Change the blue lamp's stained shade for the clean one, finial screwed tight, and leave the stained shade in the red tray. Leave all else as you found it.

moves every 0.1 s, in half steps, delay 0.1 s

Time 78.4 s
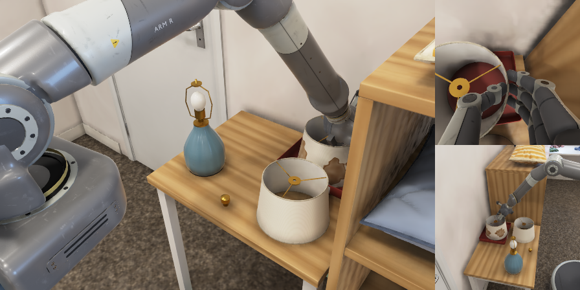C535 R587662464545584529564491424000t500488675i530505677m500510679r470508677e500529409

Rt500497500i500503500m500503500r500503500
Rt500496500i500504500m500504500r500504500
Rt500487500i500515500m500513499r500513500
Ri500517500m500513499r500514500
Ri500514501m500510500r500511501
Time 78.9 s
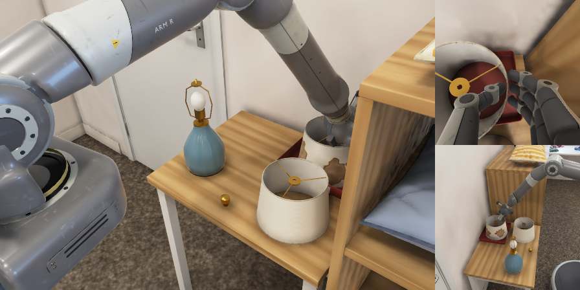C535 R587662464545584529564492424016t500479675i530515677m500519678r470517677e500530409

Rt500495500
hold
Rr500501500
R500494500
R500468500
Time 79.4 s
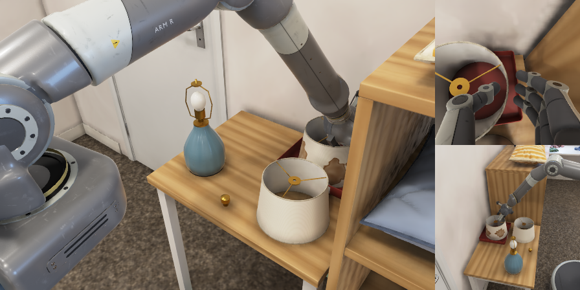C535 R587662464545584529564492424030t500472676i530525678m500526678r470525678e500529409

R497438497
R487424484500502500500
R473432466
R458456446501504502500
R445480428501504502500
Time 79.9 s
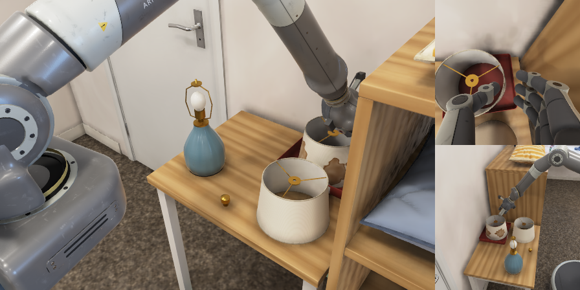C535 R581645457546584528563492423030t500472676i530525678m500526678r470525678e497510404

R440492419501504502500
R438494420501504502500
R436496421501504502500
R436500421501504502500e511464439
R439502422501504502500e509472444
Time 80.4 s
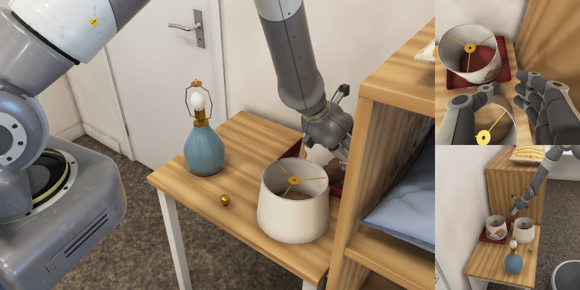C535 R564644435546584527560493420030t500472676i530525678m500526678r470525678e501497385

R439506424501506502500
R443510426501506502500
R447512431501504502500
R457514444501502502500
R468512461501502502500
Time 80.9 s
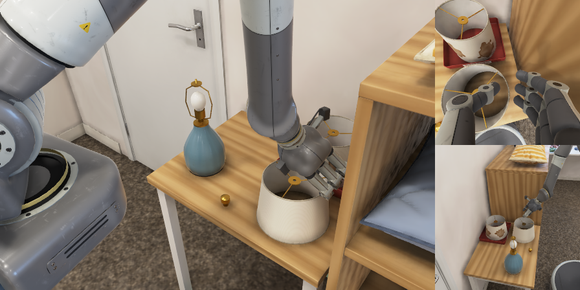C535 R550646417547584526557494418030t500472676i530525678m500526678r470525678e504493373

R483508479
hold
hold
hold
R504522498t500501500i500499500m500499500r500499500
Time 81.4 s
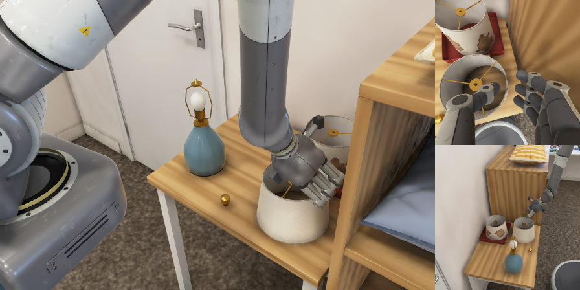C535 R546647413547585526556495417030t500472676i530525678m500526678r470525678e505493370

R506546498t500506498i500497499m500496499r500497499
R504552498t500502500i500499500m500498500r500499500
R502548499t500507498i500496499m500496499r500496499
R500542500t500500501i500499500m500499500r500499500
R498538501t500498501i500500501m500501500r500500501
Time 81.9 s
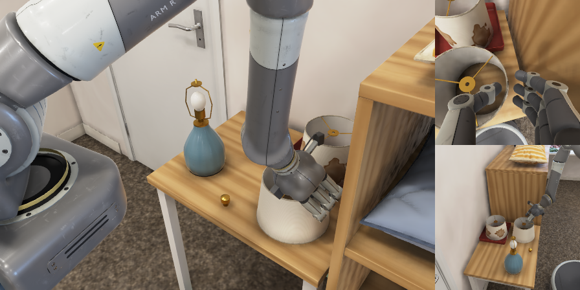C535 R547660413546585526556495417021t500477674i530522677m500522678r470522677e513505371

R500524500
Ri500501500r500501500
hold
hold
Rt500503500i500496500m500496500r500496500
